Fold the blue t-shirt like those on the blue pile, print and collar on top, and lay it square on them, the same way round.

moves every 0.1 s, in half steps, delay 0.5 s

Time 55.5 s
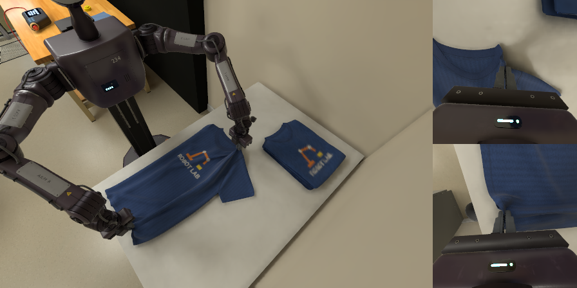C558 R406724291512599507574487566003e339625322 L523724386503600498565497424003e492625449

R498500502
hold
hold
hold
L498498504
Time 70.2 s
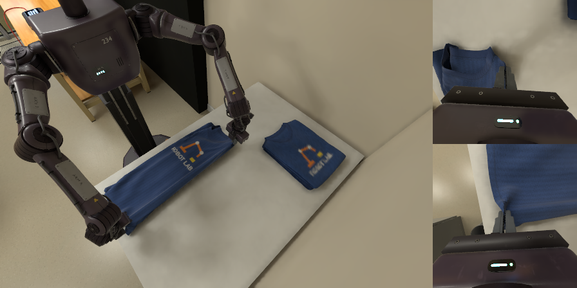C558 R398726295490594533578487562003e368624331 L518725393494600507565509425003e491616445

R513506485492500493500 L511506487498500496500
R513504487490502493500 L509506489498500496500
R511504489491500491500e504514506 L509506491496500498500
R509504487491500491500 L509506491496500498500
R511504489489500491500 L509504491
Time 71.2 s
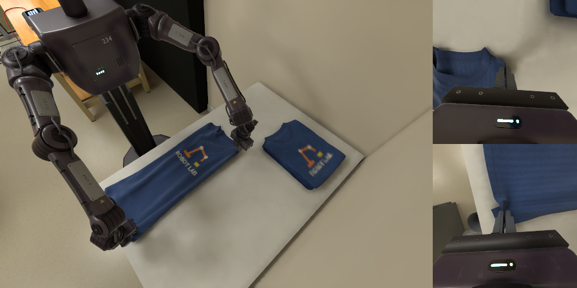C558 R407731285501598520576486564003e371630334 L525730386497600502566503425003e486622437

hold
hold
hold
hold
hold
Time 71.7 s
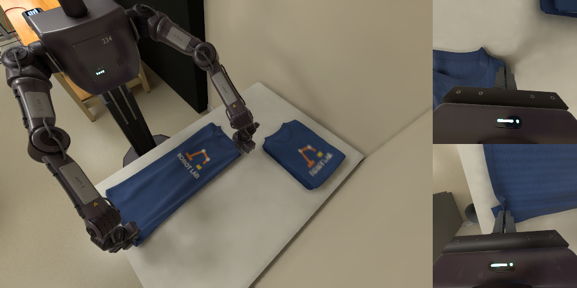C558 R411732281508599512575486565003e368630332 L527731383500600500566501425003e484624434

L496498506
hold
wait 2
R490498503496502500513 L498498502498500500511
R486496499494502502520 L500498500498500500514
R484496497494500504500 L502496500498500498500
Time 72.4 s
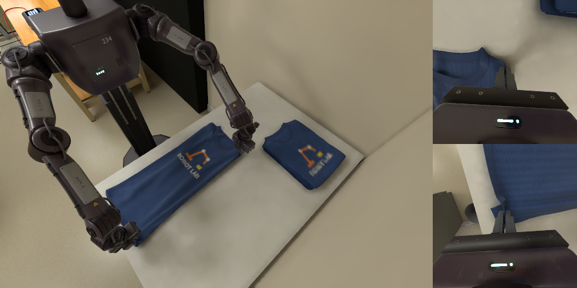C558 R411732281508599512575486565003e368630332 L527731383500600500566500425003e484624434

R484496497494500504526 L502496498498500498518
R486496499496500502500 L502498498
R486494499496500502506 L498498498498500498511
R486496499494500504500 L500498498
R486496499494500504500 L500498500498500498500
L498498502
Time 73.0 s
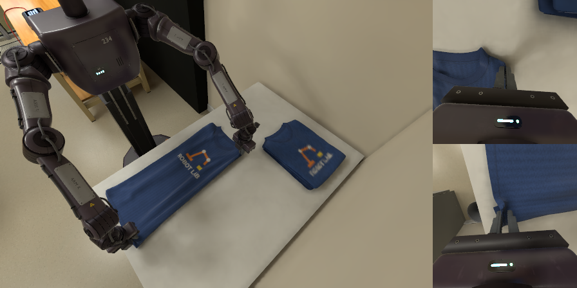C558 R409732280507599509575489565019e365628331 L528731382501600499566499425003e484624434

R496496506 L498496504
R496490506498500500500 L498490504
R494482506496500500505 L498482504498500498504
R492476505496500502500 L498476504496500496500
R492470505496500502508 L500472504496500496506
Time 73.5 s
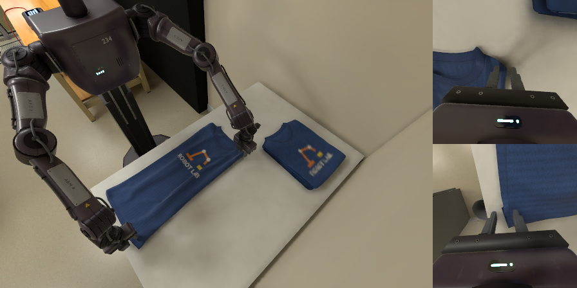C558 R406732278504600504575495566036e361627329 L529731381502600498566497425024e484625433

R492468505496500500500 L502470502494500498500
R492470503496500502500 L502470502494500498500
R494476502496500502500 L500474502496500498500
R496478504498500500503 L498478502498500498504
R491476513 L494476504
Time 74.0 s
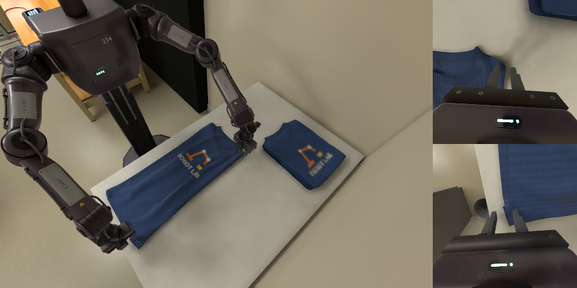C558 R405729278503600501575497566036e357624327 L530728381504600496566495425024e486622436

R492472523 L488472505500500500504
R490462531500500502500 L483462511
R489454541500500502505 L481454513500500500505
R488448547 L479448512e509464517
R486446549502500502500e470470500 L477444514502500500505
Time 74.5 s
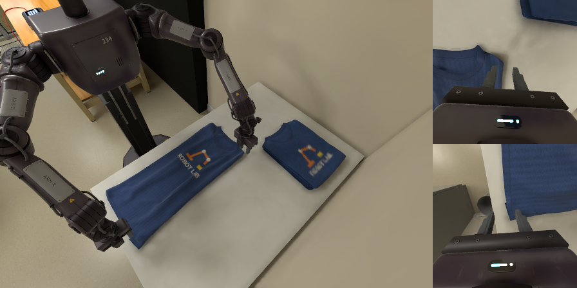C558 R404722278503600497575500566047e351618324 L531721380506600492565490425034e490617442

R486442551e472470498 L477440512
R486440551502500500505 L475440512500500502505
R486442551504500500500e478464502 L475442514
R486442549e488458503 L477442512500500500504
R486446547502500502500e488456505 L479448512502500500500
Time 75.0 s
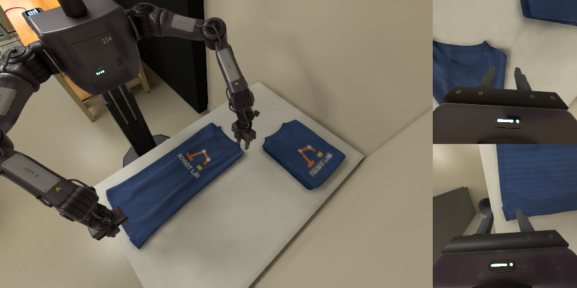C558 R402711287502600497575500566052e340612322 L527711382507599492565490425043e493609449

R489454541502500502503e492464505 L481454511502500502503
R491462533e494470506 L483462509
R494470526e500476504 L488470505
R495484516e506484502 L492482503
hold
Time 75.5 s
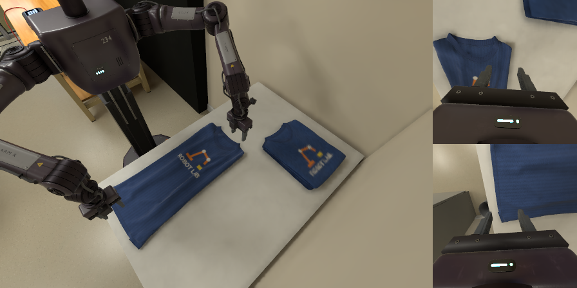C558 R398695300501600499575500566057e330602323 L520695385506600493565490425057e494599457

hold
L500500502
hold
hold
hold
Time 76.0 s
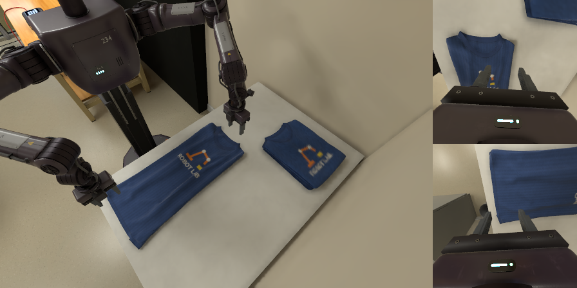C558 R396686308500600499575500566060e327594324 L517686387506600493565491425060e494595460

L500498500
hold
hold
hold
B500501499
B500506492
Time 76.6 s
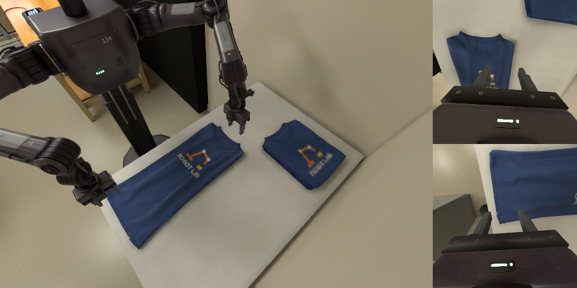C558 R396686308500600500575500566060e327594324 L517686387505600493565491425060e494596461

B499516480
L500500504 B498528465
B498539452
B499548443
B499554435
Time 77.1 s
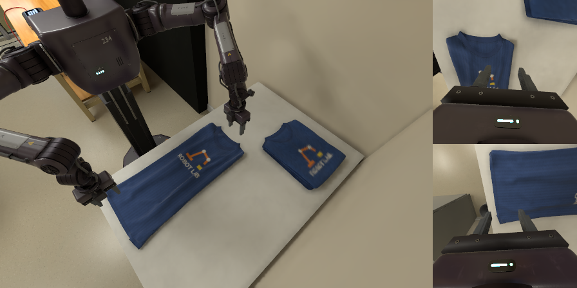C558 R396686308500600500575500566060e327594324 L517686386505600493565492425060e494596460

B499557430
B499558428
B499556430
B499552436
B499546443
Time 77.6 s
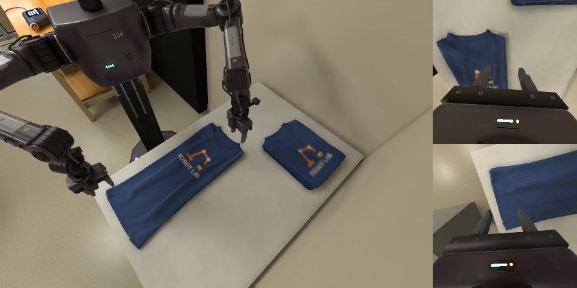C558 R387686318500600500585500552060e322594343 L520686375504600492552491415060e507596453

B499538453
B499528466
B499517480
hold
hold
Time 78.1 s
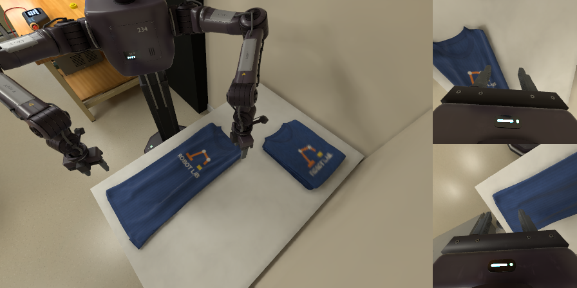C558 R377686336500600500596500528060e320594377 L520686357502600492528492404060e528596435

hold
hold
hold
hold
R502504502e506508494 L502506502e494508494
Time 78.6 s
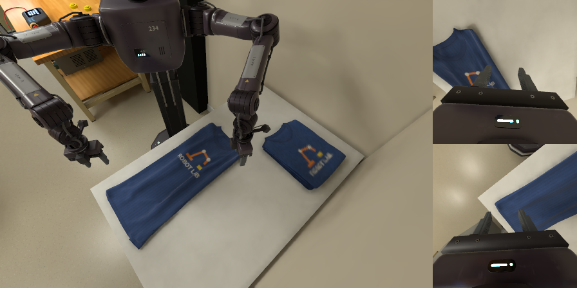C558 R375686343500600499598500519060e323594392 L519686350501600492519492402060e535596425

R498520502e506522496 L498520502e494524494
R498536502e506538496 L496534502e494540494
R500544502e504548496 L498542502e496548494
R500544502e504546494 L500542502e496546494
R500536504e504538496 L502536504e496538494
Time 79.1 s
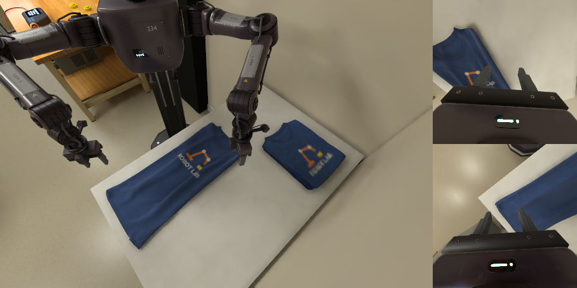C558 R375686343500600499598500519060e323594392 L519686350501600492519491402060e535596426

R500518504e504522496 L500520504e494524494
hold
hold
hold
hold
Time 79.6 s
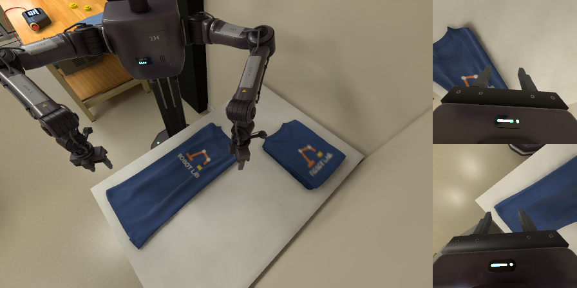C558 R375697343500600500598500519060e323604391 L518697350501600492519491402060e535605426

hold
R505504508500498500500 L492502499500506498500
R513508517498494500503 L484504497498510496500
R516510521496492498500 L477506492498514496500
R520512526498492498500 L473506490498518494503
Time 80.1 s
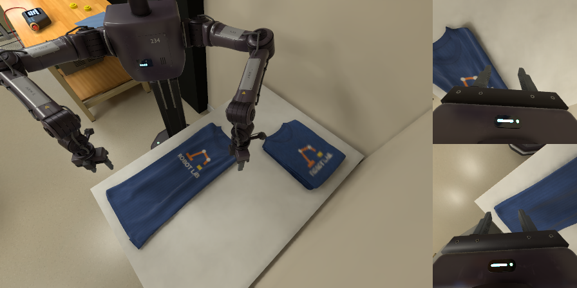C558 R375698343500600500598500519060e322606392 L518698350501600492519491402060e535608426

R524514530498490498500 L467506487499522492500
R528518532496488498504 L465508487499524492500
R529518536496486498500 L461510485499524492500
R531518539496486498500 L459510483499526492500
R533520539496486498500 L457510483499528492500
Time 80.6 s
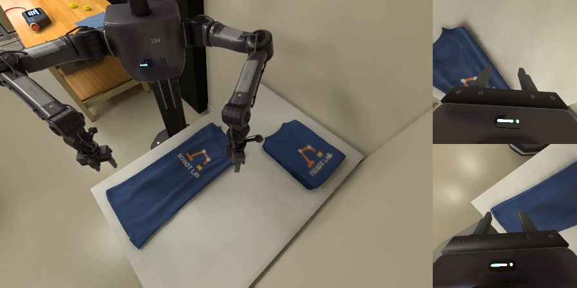C558 R378700346501600498597500524060e322607392 L515700349503600491510491401060e534608424

R535522541496486498503 L455510482499528490503
R535520541496486498500e515502489 L455510482499528490500
R533520541496486498500 L455510482499528490500e454498468
R533520539496486498500 L457510483499528490500
R533520539496486498500 L457510483499528492500
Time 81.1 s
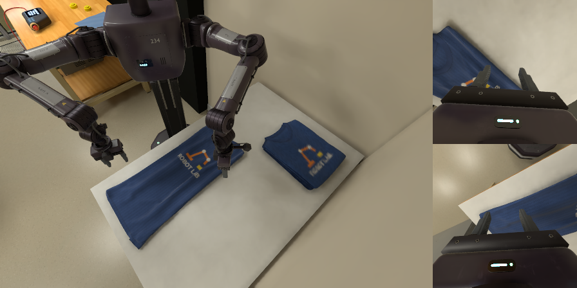C558 R386706355503600495594499535064e322609391 L504702344509599488485490402063e527608417

R531518537496486498500 L461512485499526492500
R529516534496488498503 L465508485499524492503
R528516530496488498500 L467506487498522494500
R524514528498490498500 L471506490498518494500
R518510523498492498500 L477504492498516494500
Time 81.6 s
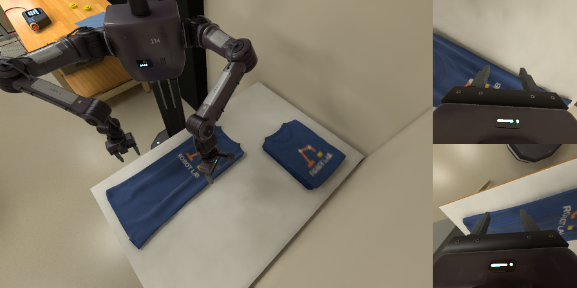C558 R395712366506600492588499548067e326611389 L492706338515598485459492409066e516608409

R515506517498494498500 L482504495498512496500
R509504513 L490502497
L496500502500502500500
hold
hold
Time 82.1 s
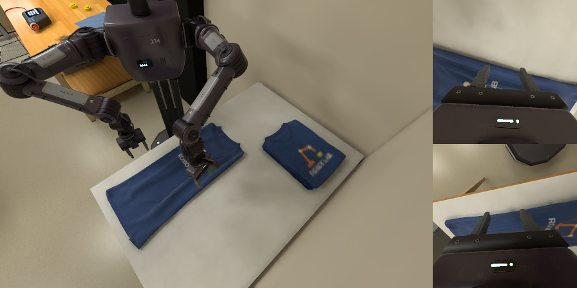C558 R402717374509599490582498557070e330614385 L483708334518596481440495420067e508609404

hold
L502498502
hold
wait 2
R512500503498498500500 L496504500498502500500
R526500502 L490508497498504498500
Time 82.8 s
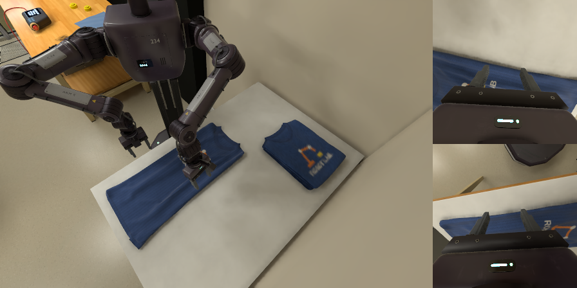C558 R404717376510599490581498559070e331615385 L481709333518596479437495423069e505609403

R538500503498498500500 L484514495500504498500
R542502505e546502480 L483518493500504498500
R546506506498496500500e550500480 L481522492498506496500
R548508506 L481524492498508496500
R548512506498496500500 L481526492498508496500
R546514504496496498500 L483528493498508496500
R540518503496496498500 L484532495498508496500
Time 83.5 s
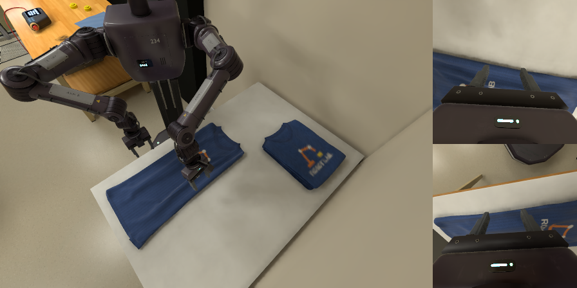C558 R409718376510599489580499560070e336615382 L479711332519596479435496424069e503611402

R532520504498496498500 L487532493498508496500
R524522504498496498500 L490532497498508496500
R518522503498496500500 L494530500498508496500
R510522503498496500500 L496530500498506498500e486532497
R504524502 L500530502e492540497
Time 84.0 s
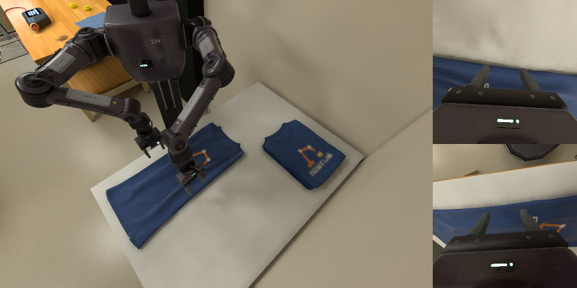C558 R422721376511599487578499563070e349618378 L473718329521595477430498429069e496616399

R502528500 L502528504500502500500e498536502
R500528502498500500500 L502524504e494534500
R500524502 L500520502500500500500
R500520502 L502516502
R500512504
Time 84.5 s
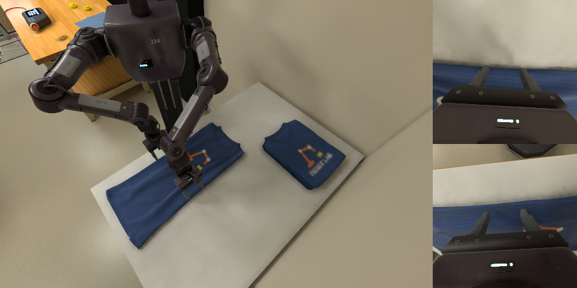C558 R428727377512598486576500565070e355622376 L471727327522594474425500434069e491623398

hold
hold
R500500500
hold
hold
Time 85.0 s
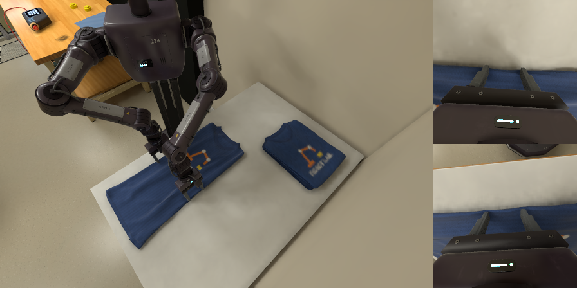C558 R428734377512598485575500566070e357626376 L471734327522594474424500434069e490629398

hold
R500502500500500500496 L500502504500500500496
hold
R500502502500500500496
hold
hold
R500502500500500500497
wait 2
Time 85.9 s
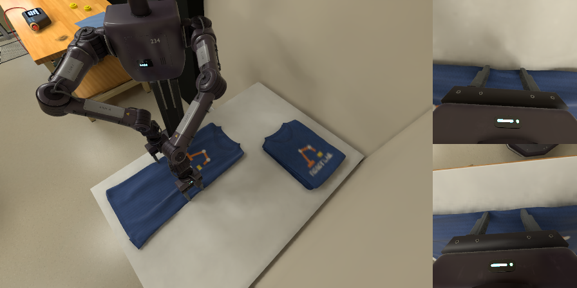C558 R428735377513598485576500566070e357627376 L471734327523594474424500434065e490630398

hold
hold
hold
R500502500500500500503
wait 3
R500502500500500500503
R500502500500500500497
hold
hold
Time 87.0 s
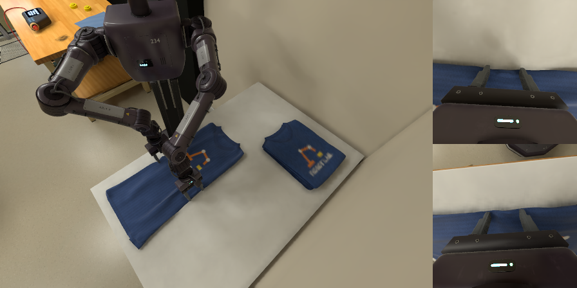C558 R428735377513598486576500566063e357627376 L471734327523594474425500434065e490630398

R500502500500500500509
hold
hold
hold
hold
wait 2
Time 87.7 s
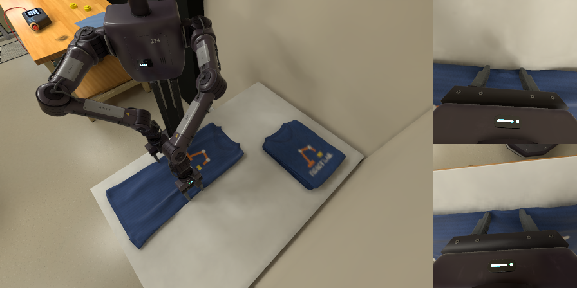C558 R428735377513598486576500565063e357627376 L471734327523594474425500434065e490630398

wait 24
R500502500500500500495 L502502502500500500495
hold
hold
hold
hold
L500500504500500500497
hold
hold
R500502500500500500495 L500502502500500500497
hold
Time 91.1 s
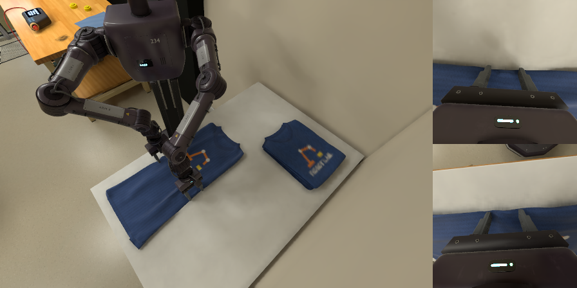C558 R428735377513598486576500565060e357627376 L471734327523594474425500434060e490630398

hold
hold
hold
hold
R500502502500500500495 L500500504500500502495
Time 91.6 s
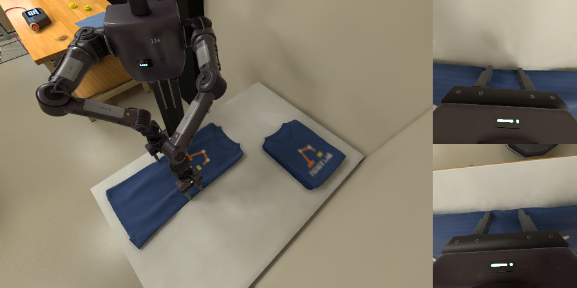C558 R428735377513598486576500565060e357627376 L471734327523594474425500434055e490630398

hold
hold
hold
hold
hold
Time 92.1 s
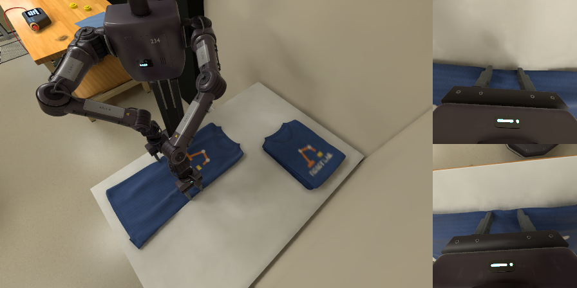C558 R428735377513598486576500565050e357627376 L471734327523594474425500434055e490630398

R500502502500500500494 L500500502500500500495
hold
hold
hold
hold
hold
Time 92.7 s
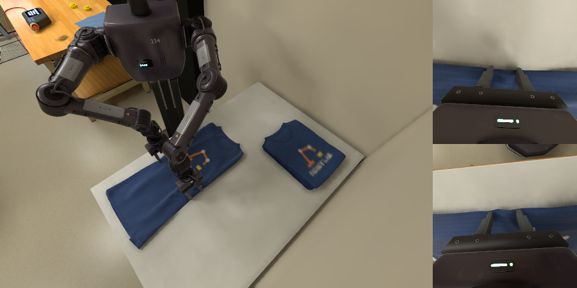C558 R428735377513598486576500566050e357627376 L471734327522594474425500434045e491630398

R500500502500500500495 L500502504500500500495
hold
R500502500
Re506494498
L500500502500500500497
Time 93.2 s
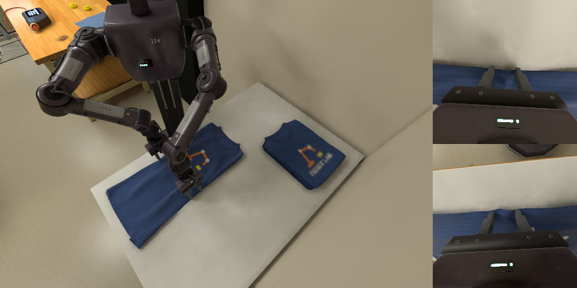C558 R428735377513598486576500566045e357627376 L471734327523594474425500434045e490630398

hold
hold
R500500502500500500495 L500502504500500502497
hold
R500502500
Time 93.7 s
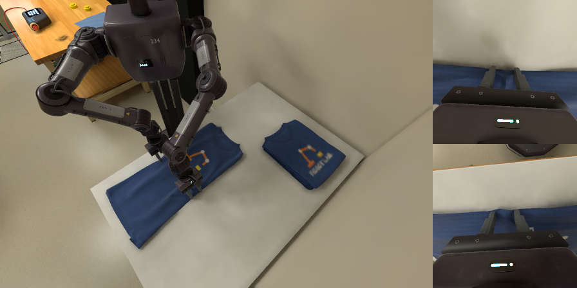C558 R428735377513598486575500566040e357626376 L471734328523594474425500434038e490630398

hold
R500500502500500500497
hold
R500502502500500500497 L500500502500500500495
hold
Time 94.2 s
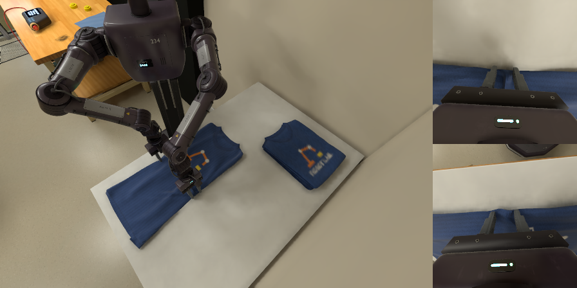C558 R428735377513598486575500566037e357626376 L471734328522594474425500434035e491630398

hold
hold
hold
hold
hold
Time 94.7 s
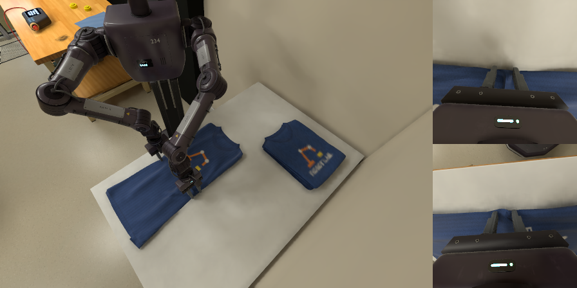C558 R428735377513598486575500566030e357626376 L471734327523594474425500434035e491630398

R500502502500500500495 L500502502500500500494
hold
R500502502500500500495
hold
R502502502500500500497
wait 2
R500502502500500500509
hold
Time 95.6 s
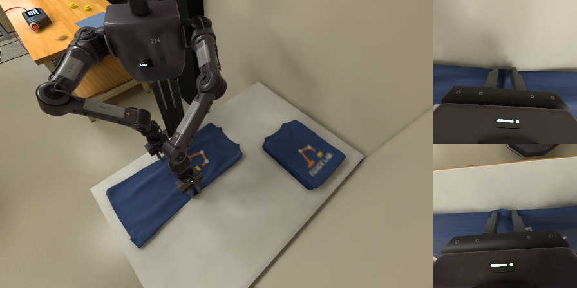C558 R428735377513598486575500566026e357626376 L471734327523594474425500434025e490630398

hold
R500502502500500500495 L498502504500502500495
hold
hold
hold
hold
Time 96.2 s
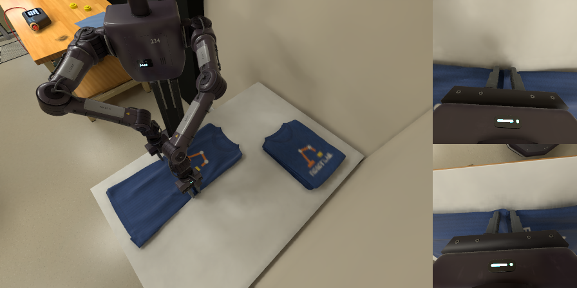C558 R428735377512598485575500566025e357626376 L471734327523594474425500434025e490630398

hold
R500502502502500500494 L500502502500500502495
hold
R502502502500500500500 L500502502500500500497
R502502502500500500492 L500502502500500500492
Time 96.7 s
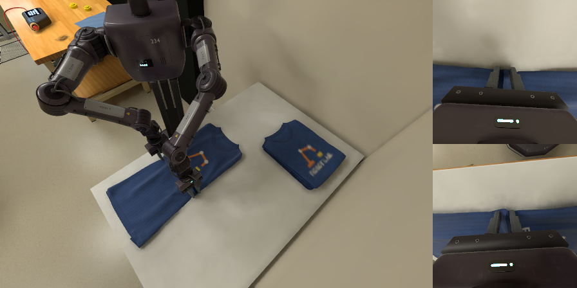C558 R428735377512598485575500566020e357626376 L471734328523594474424500435020e490630398

R500502502500500500492 L500502502500500502493
hold
L500502504500500500500
hold
R500502502
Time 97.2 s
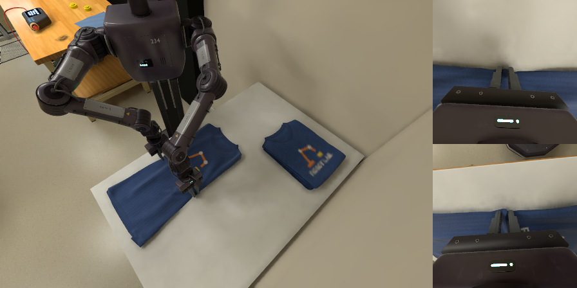C558 R428735377512598486575500566015e357626376 L471734328523594474424500435014e490630398

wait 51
R500494502 L500494504
R500484502 L500484504
R500474502500500500495 L500472502500500500495
R500466504 L502464502
R500460504 L502460502
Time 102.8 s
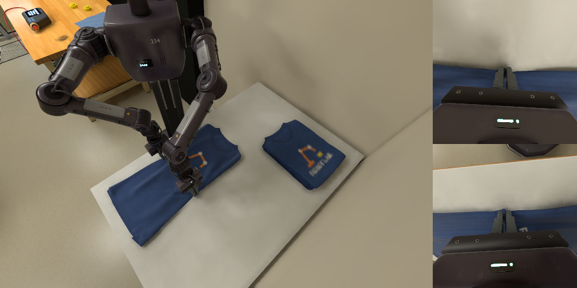C558 R428735377512598486575500566006e357626376 L471734327523594474425500434006e491630398

R500456504 L500456502
R500454502 L500454502
R500452502e496470502 L502452502
R498450502e492466503 L502450502
R500448502 L502448502
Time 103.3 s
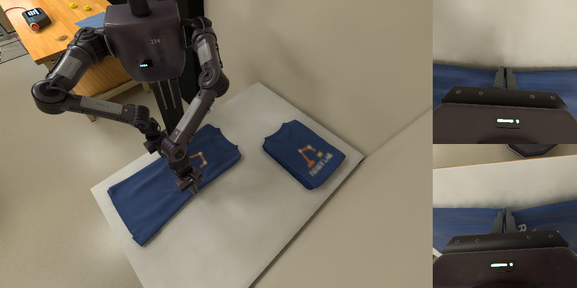C558 R428730377513598486575500566005e356623376 L471729327523594474424500435004e492626398

R500450502 L500448502
R500452504 L500450502
R500454504 L500454502
R500456502 L502456500e496474502
R500460502 L502462502
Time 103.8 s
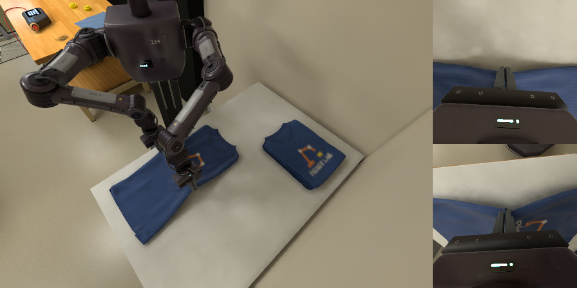C558 R427716377513598486575500566003e353616377 L471715327523594474424500435003e495619399

R500464502 L500466502
R500472502 L500470502
R500478502 L500476502
R500488502 L502486502
hold
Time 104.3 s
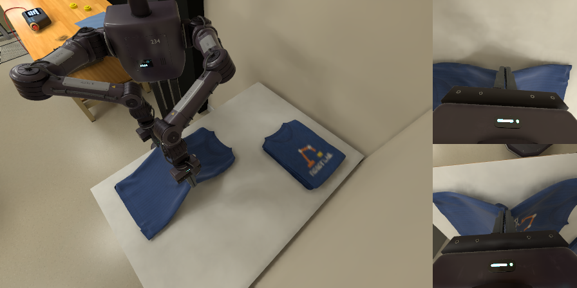C558 R427703377513598486575500566003e351609378 L471703327523594474424500435003e497611400

hold
hold
R500498504
hold
hold
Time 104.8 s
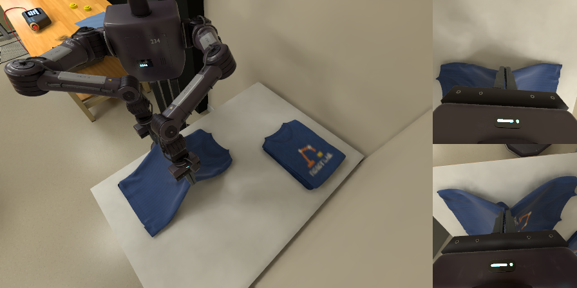C558 R427698377512598486575500566003e350605379 L471697327523594474424500435003e497607401

hold
R500488502 L500490504
R502478502 L500478504
R502468502e498478506 L500466504
R500462502 L500462504
R500456504 L502456502e490474503
R500452504 L502452502e486464505
R500450502e497466512 L500448502e487466507
R500450502e499456518 L500448504e487468507
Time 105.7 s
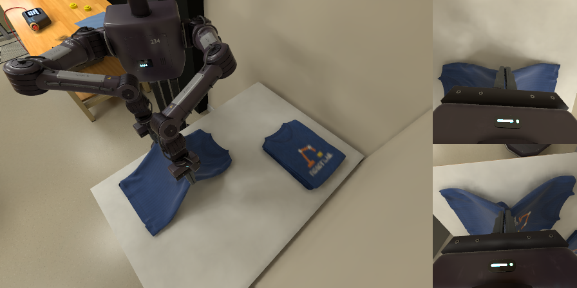C558 R427695377512598486575500566003e349604379 L471695327523594474424500434003e498606401

R502450502e497462516 L500448504e483466509
R502452504e495472514 L500450502e485472507
R500454502e497468516 L500456502e490480505
R500460502e499464518 L500460502
R502466502e499472516 L502466504
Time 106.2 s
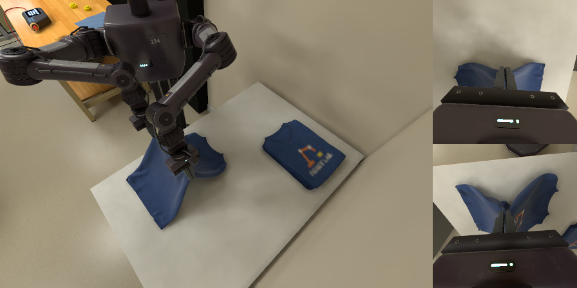C558 R427683377512598486575500566003e348596382 L471683327523594474424500435003e497598403

R502474502 L502474502e488488503
R500486502 L502486502
L500494502
hold
hold
